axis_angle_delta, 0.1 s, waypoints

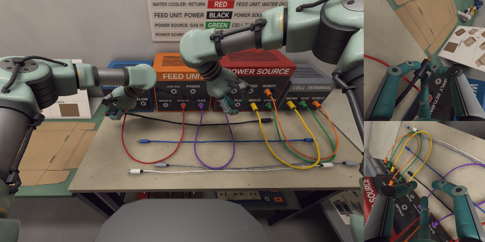R 515 -187 202, 2 -65 -76, -3 76 -65, 36, tips 0 -26 147, 23 13 146, -23 13 147. L 578 289 111, 6 71 -70, 6 70 71, 16, tips 0 13 145, 16 -8 146, -15 -8 146. Base. Head 0 45. Camera 109 0 527, 71 0 -71, 0 -100 0

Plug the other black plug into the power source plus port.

right position: 1.5 4.7 0.5; rotation: 0.02 -0.19 -0.98 1.5; gripper: 3.6; thumb: 0.0 0.0 0.0; index: 0.0 0.0 0.0; middle: 0.0 0.0 0.0
left position: -3.2 9.7 1.0; rotation: 0.53 0.04 0.85 0.2; gripper: 0.1; thumb: 0.0 -0.2 -0.1; index: -2.0 0.5 -1.0; middle: 1.9 0.4 -0.9
base: 0.0 0.1 0.0
head: 0.0 -0.3
